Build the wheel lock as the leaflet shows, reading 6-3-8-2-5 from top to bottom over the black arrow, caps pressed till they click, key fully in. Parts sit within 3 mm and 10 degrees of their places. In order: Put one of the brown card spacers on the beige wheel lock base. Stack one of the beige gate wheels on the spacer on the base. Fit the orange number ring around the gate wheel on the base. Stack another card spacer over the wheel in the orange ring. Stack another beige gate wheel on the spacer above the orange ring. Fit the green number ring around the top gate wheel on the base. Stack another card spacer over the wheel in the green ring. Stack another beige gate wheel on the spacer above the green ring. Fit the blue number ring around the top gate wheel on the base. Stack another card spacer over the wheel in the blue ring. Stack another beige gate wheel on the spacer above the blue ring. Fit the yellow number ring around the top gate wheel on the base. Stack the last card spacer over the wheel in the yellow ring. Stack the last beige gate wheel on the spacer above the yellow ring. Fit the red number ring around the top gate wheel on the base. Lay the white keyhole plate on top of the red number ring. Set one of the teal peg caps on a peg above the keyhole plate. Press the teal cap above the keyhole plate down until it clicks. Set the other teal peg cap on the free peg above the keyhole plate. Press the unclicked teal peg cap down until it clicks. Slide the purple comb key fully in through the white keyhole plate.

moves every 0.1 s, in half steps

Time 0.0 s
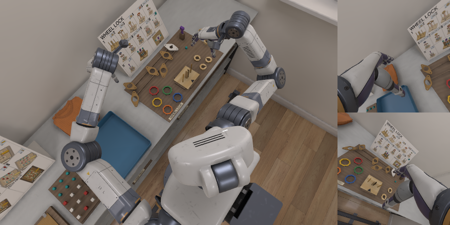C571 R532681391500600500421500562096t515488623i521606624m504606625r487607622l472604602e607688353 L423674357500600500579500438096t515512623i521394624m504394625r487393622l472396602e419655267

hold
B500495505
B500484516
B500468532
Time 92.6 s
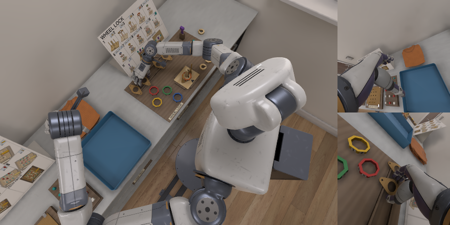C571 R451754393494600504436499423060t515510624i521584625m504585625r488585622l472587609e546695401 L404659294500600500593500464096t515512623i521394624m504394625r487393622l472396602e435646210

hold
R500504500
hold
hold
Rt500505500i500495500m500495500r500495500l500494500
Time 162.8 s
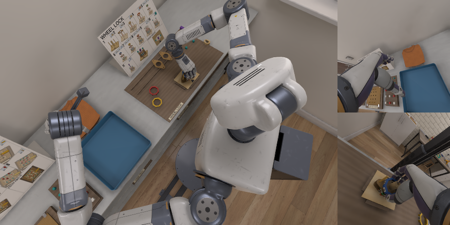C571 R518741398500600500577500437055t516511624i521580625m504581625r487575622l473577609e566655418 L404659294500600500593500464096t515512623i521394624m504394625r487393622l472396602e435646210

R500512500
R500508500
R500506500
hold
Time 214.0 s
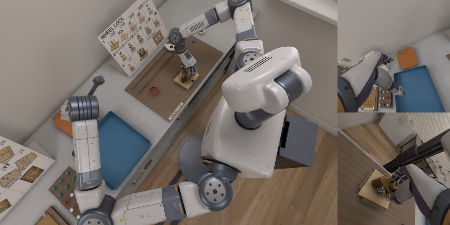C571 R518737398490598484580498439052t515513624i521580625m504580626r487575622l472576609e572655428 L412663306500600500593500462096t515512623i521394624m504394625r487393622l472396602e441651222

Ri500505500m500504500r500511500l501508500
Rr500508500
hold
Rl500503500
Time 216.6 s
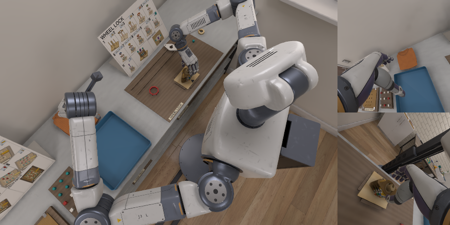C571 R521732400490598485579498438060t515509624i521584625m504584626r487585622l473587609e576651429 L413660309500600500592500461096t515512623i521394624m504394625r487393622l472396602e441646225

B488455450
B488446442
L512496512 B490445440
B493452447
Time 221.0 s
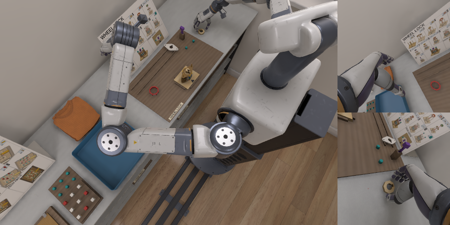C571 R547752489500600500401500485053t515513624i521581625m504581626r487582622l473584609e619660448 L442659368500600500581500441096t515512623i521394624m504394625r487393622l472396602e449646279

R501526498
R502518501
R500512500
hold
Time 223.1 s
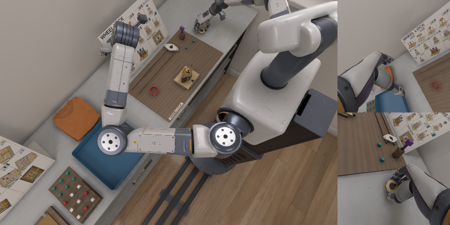C571 R547754489500600500401500485039t515518625i521572625m504572625r487567622l473568609e618661448 L442659368500600500581500441096t515512623i521394624m504394625r487393622l472396602e449646279

R493396482500482500500
R489374466500466500500
R483370449500450500500
R478392431500434500500
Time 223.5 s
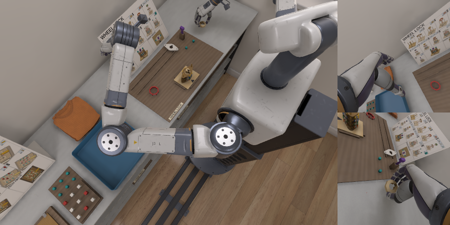C571 R545732484500600500406500467039t515518624i521572625m504572625r487567622l473568609e625653447 L442659368500600500581500441096t515512623i521394624m504394625r487393622l472396602e449646279

R473428418501420498500
R469462403499406497500e456492511
R464486394499396497500e434498515
R462498384498386499500e417502515
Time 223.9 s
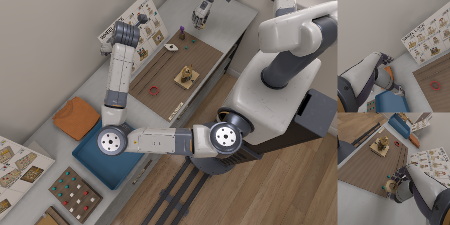C571 R540722467500600501438501421039t515518624i521572625m504572625r487567622l473568609e619650449 L442659368500600500581500441096t515512623i521394624m504394625r487393622l472396602e449646279

R461502377498380499500e407506513
R458500369498376499500e397506509
R458502369499374497500e389506503
R456500369499372497500e379502496
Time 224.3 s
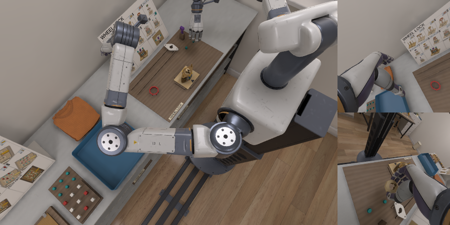C571 R532722444499600501511501401039t515518624i521572625m504572625r487567622l473568609e601651451 L442659368500600500581500441096t515512623i521394624m504394625r487393622l472396602e449646279

R458502369499374497500e370502488
R460500375499378497500e376504479
R462500380499386497500e375500471
R466500390498394499500e387502465
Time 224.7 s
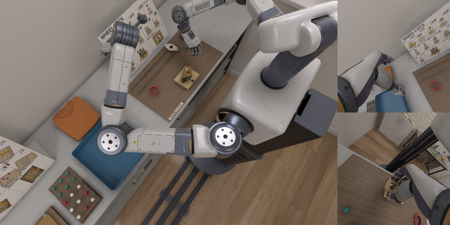C571 R525723420500600501579500438039t515518624i521572625m504572625r487567622l473568609e578652448 L442659368500600500581500441096t515512623i521394624m504394625r487393622l472396602e449646279

R468500400500404500500e393496461
R473506413500416500500
R478512427501430498500
R481520444498446499500
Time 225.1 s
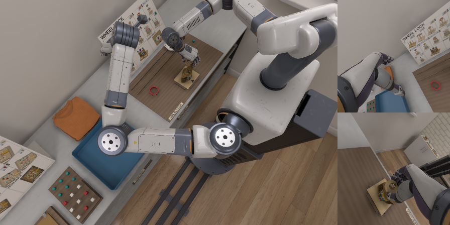C571 R519723403500600501600500491039t515518624i521572625m504572625r487567622l473568609e560652441 L442659368500600500581500441096t515512623i521394624m504394625r487393622l472396602e449647279

R487534459498462499500
R495534478500480500500
R498522490500492500500
hold
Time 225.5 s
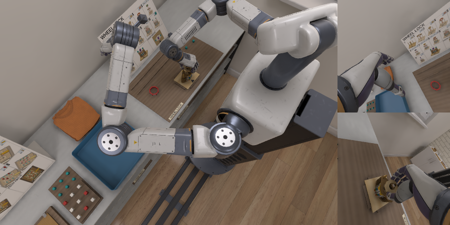C571 R518729398500600500600500509039t515518624i521572625m504572625r487567622l473568609e554655436 L442659368500600500581500441096t515512623i521394624m504394625r487393622l472396602e449647279

hold
R500498500500500500500
hold
hold
hold
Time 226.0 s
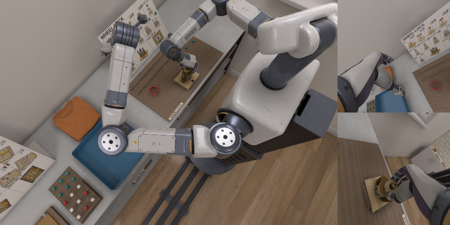C571 R518729398500600500600500509039t515518624i521572625m504572625r487567622l473568609e554655436 L442659368500600500581500441096t515512623i521394624m504394625r487393622l472396602e449647279

R502502501502500501500
R502504501503502503500t500508499
R503506499
R503506499
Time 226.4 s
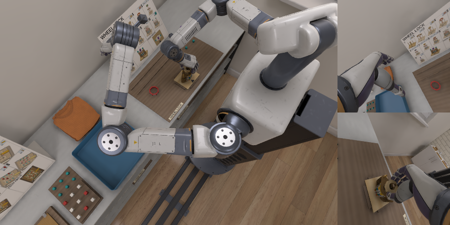C571 R518730398499600501600501508039t515518624i521572625m504573625r487567622l473568609e554655437 L442659368500600500581500441096t515512623i521394624m504394625r487393622l472396602e449647279

R502508501502500501500
R500508500
R500508500
R500508500
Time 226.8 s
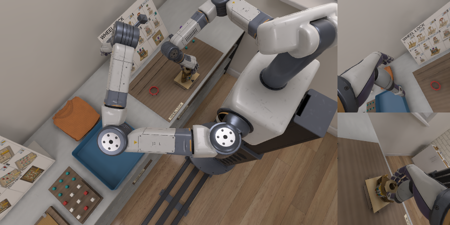C571 R518731398498600502600501509039t515518624i521572625m504573625r487567622l473568609e554656436 L442659368500600500581500441096t515512623i521394624m504394625r487393622l472396602e449647279

R500512500
R500516500
R500518500
R500516500
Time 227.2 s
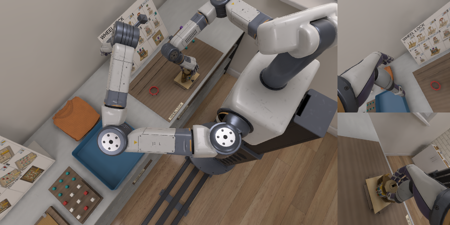C571 R518734398499600502600501508039t515518624i521572625m504573625r487567622l473568609e554658436 L442659368500600500581500441096t515512623i521394624m504394625r487393622l472396602e449647279

R500512500
R500508500
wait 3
Rt500504500i500498500m500499500
Rt500501500i500499500m500499500
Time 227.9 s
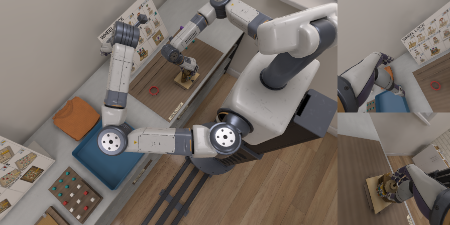C571 R518735398498600502600501509040t515517625i522572626m504573625r487567622l473568609e554659436 L442659368500600500581500441096t515512623i521394624m504394625r487393622l472396602e449647279

Rt500498500i500502500m500502500r500502500l500502500
Rt500496500i500504500m500504500r500505500l500505500
Rt500490500i500512500m500511500r500512500l500516500
Rt500488500i500515500m500514500r500517500l500520499
Rt500492500i500511500
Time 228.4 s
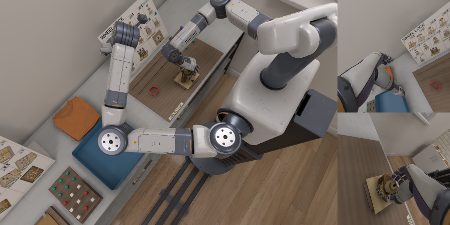C571 R518735398498600502600501509060t514508625i522584626m504583625r487578622l472584609e554659436 L442659368500600500581500441096t515512623i521394624m504394625r487393622l472396602e449647279

Rr500511499l500507499
hold
Ri499500500r500503500
hold
R500498500
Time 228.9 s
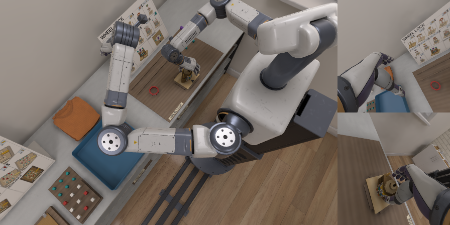C571 R518735398498600502600501508069t514505625i521588626m504588625r487589622l472591608e554659436 L442659368500600500581500441096t515512623i521394624m504394625r487393622l472396602e449647279

R498486499500502500500
R495464498500506500500
R476440489500520500500
R449418477500544500500e480464491
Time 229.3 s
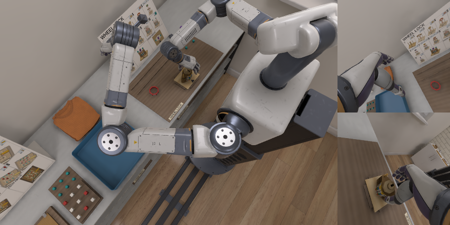C571 R517729397499600502600501504069t514505625i521588626m504588625r487589622l472591608e554656436 L442659368500600500581500441096t515512623i521394624m504394625r487393622l472396602e449647279

R413428464498572499500e459480473
R386460451498594499500e448502459
R366514442496612498500e445536447
R359566437497620501500e445556441
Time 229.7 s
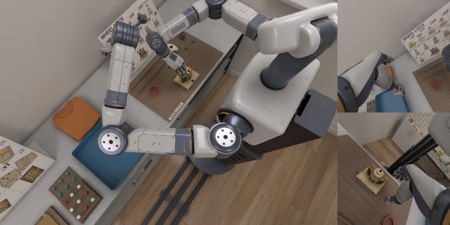C571 R498721389500600502587501451069t514505625i521588626m504588625r487589622l472591608e545655430 L442659368500600500581500441096t515512623i521394624m504394625r487393622l472396602e449647279

R359600439497620501500e452570435
R368616443498614504500
R390606453498594504500
R420588464500570504500
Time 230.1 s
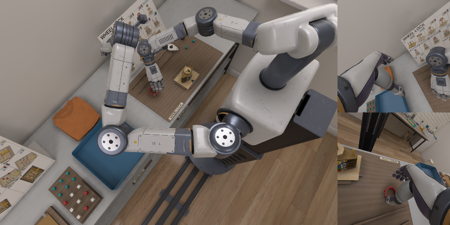C571 R473740378502600500532499405069t514505625i521588626m504588625r487589622l472591608e536669417 L442659368500600500581500441096t515512623i521394624m504394625r487393622l472396602e449647280

R453556479501542503500
R478530490501520503500
hold
hold
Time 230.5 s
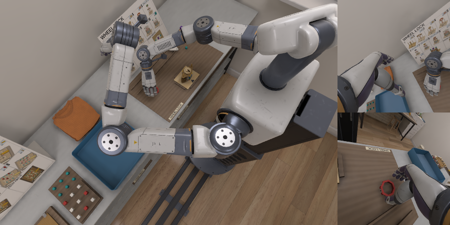C571 R467747376501600500513500401069t514505625i521588626m504588625r487589622l472591608e535674412 L442659368500600500581500441096t515512623i521394624m504394625r487393622l472396602e449647280

hold
R500506500501500503500
R501510498
R501518498
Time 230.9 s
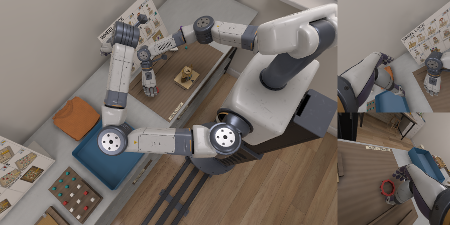C571 R467748375500600500513500401069t514505625i521588626m504588625r487589622l472591608e535674413 L442659368500600500581500441096t515512623i521394624m504394625r487393622l472396602e449647280

R500524500
R500528500
R500528500
R500522500
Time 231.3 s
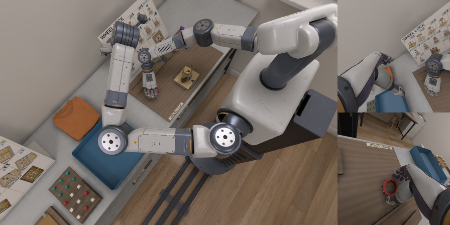C571 R467752375500600500513500401069t514505625i521588626m504588625r487589622l472591608e535677410 L442659368500600500581500441096t515512623i521394624m504394625r487393622l472396602e449647279

R500516500
hold
hold
hold
Rt501504500i500495500m500495500r500495500l500494501
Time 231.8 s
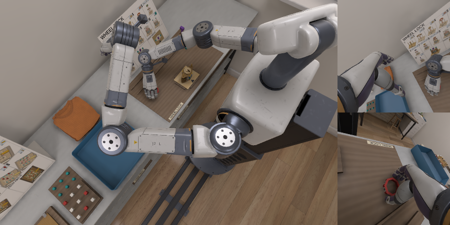C571 R467755375499600500513500401069t514505625i521588626m504588625r487589622l472591608e535678409 L442659368500600500581500441096t515512623i521394624m504394625r487393622l472396602e449647280

Rt501510500i500490500r500490500l500493501
Ri500495500m500495500r500495500l500494500
Rt500503500i500495500m500495500r500495500l500496500
Rt500497500i500501500m500495500
Rt500502500i500498500m501500500r500496500l500497500
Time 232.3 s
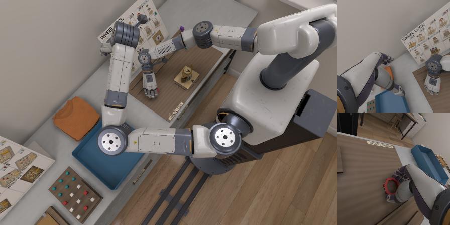C571 R467754375499600500513500401057t515510625i521581626m504581625r487580622l472582609e535678409 L442659368500600500581500441096t515512623i521394624m504394625r487393622l472396602e449647280

Rt500509499i500497500m500501500
hold
Ri500496499m500498499r500498500l500499500
Ri500494499m500496499l500498500
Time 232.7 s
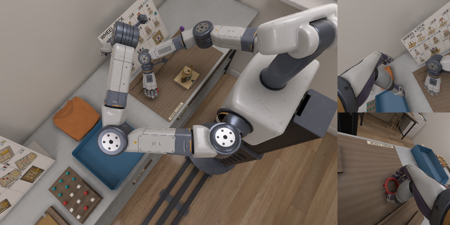C571 R467754375499600500513500401055t515513624i521582626m504583625r487577622l472579609e535678409 L442659368500600500581500441096t515512623i521394624m504394625r487393622l472396602e449647279

hold
Rm500497500
hold
hold
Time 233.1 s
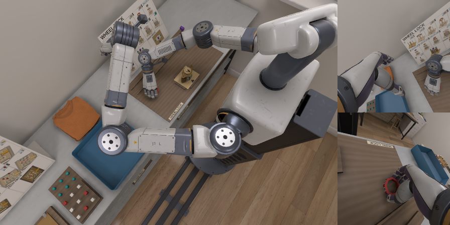C571 R467754375499600500513500401055t515512624i521581625m504582625r487576622l472578609e535678409 L442659368500600500581500441096t515512623i521394624m504394625r487393622l472396602e449647279

R513480506500514500500e523482541
R529456513500528500500e549468581
R550428525499544502500e580448619
R564416529499554502500
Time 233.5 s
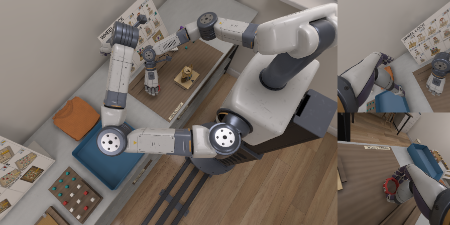C571 R471748377499600501499501400055t515512624i521581625m504582625r487576622l472578609e542673421 L442659368500600500581500441096t515512623i521394624m504394625r487393622l472396602e449647279

R573408533500564500500
R583404535500574500500e619416606
R590402538498580499500t501507500m500498500e623388592
R595412538498584499500e621380572 Le499500502
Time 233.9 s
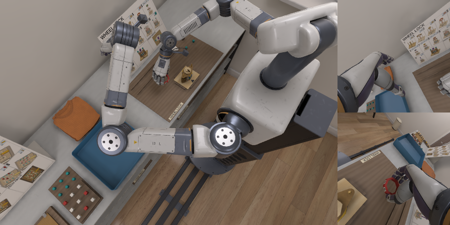C571 R486730384499600502454502411055t515512624i521581625m504582625r487576622l472578609e564657442 L442659368500600500581500441096t515512623i521394624m504394625r487393622l472396602e449647279

R592434534496580498500
R588454528496576498500e610452534
R585474529496574498500e617502528
R587510535498578499500e619544518 Le497502501
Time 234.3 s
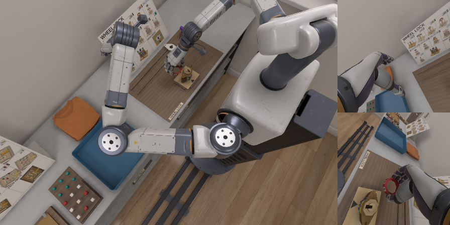C571 R503720390500600501417500444055t515512625i521581625m504582625r487576622l472578609e585645450 L442659368500600500581500441096t515512623i521394624m504394625r487393622l472396602e449647280

R588540539500580500500
R572554534500568500500
R548548524500548500500
R523532512500524500500
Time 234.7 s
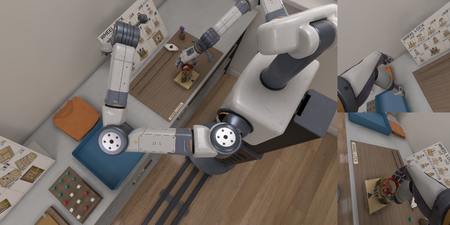C571 R517728397500600500401500485055t515512625i521581625m504582625r487576622l472578609e603656451 L442659368500600500581500441096t515512623i521394624m504394625r487393622l472396602e449647280

hold
hold
hold
hold
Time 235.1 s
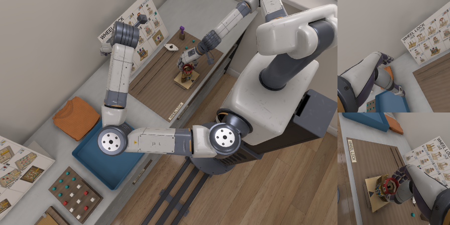C571 R518730397500600500401500488055t515512625i521581625m504582625r487576622l472578609e604657451 L442659368500600500581500441096t515512623i521394624m504394625r487393622l472396602e449647280

hold
hold
hold
R499502497503500499500
R499504497504500500500
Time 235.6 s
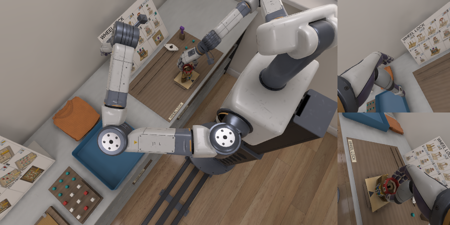C571 R518730397500600501401500488055t515512625i521581625m504582625r487576622l472578609e604657451 L442659368500600500581500441096t515512623i521394624m504394625r487393622l472396602e449647280

R500506496504498500500
R499508497504498502500
R501510498
R500510500
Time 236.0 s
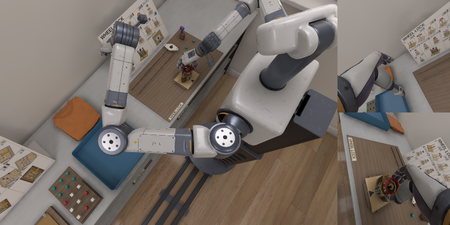C571 R518731397500600503401500487055t515512625i521581625m504582625r487576622l472578609e603658450 L442659368500600500581500441096t515512623i521394624m504394625r487393622l472396602e449647280

R500510500
R500508500
R500510500
R500510500
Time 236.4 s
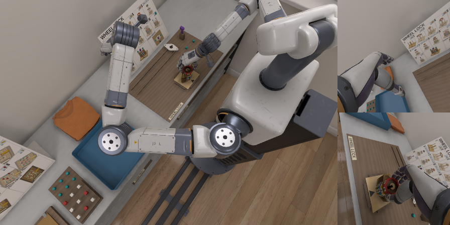C571 R518733397500600503401500487055t515512625i521581625m504582625r487576622l472578609e603659450 L442659368500600500581500441096t515512623i521394624m504394625r487393622l472396602e449647280

R500512500
R500510500
R500508500
hold
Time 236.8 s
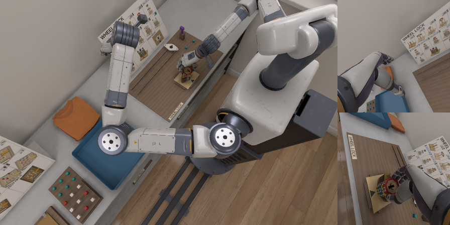C571 R518735397500600503401500487055t515512625i521581625m504582625r487576622l472578609e602661450 L442659368500600500581500441096t515512623i521394624m504394625r487393622l472396602e449647280

R500502500
hold
hold
Rt501507499i500496500
Rt501503500i500498500m500499500
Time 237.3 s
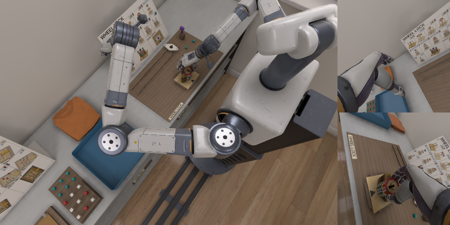C571 R518735397500600503401500487055t516512624i521581625m504582625r487576622l472578609e602661450 L442659368500600500581500441096t515512623i521394624m504394625r487393622l472396602e449647280

Rt500499500i500501500m500501500
Rt500497500i500502500m500502500r500503500l500503500
Rt500496500i500504500m500505500r500505500l500505500
Rt500496500i500504500r500505500l500505500
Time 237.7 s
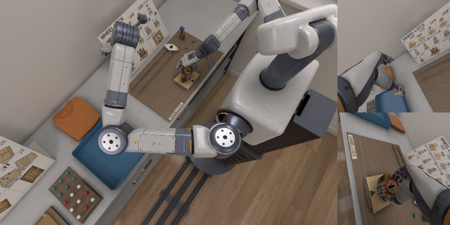C571 R518735397500600503401500487062t516509624i521585625m504585625r487580622l472582609e602661450 L442659368500600500581500441096t515512623i521394624m504394625r487393622l472396602e449647280

Rr500509500l501507500
Rt499499500
hold
Rl500502500
hold
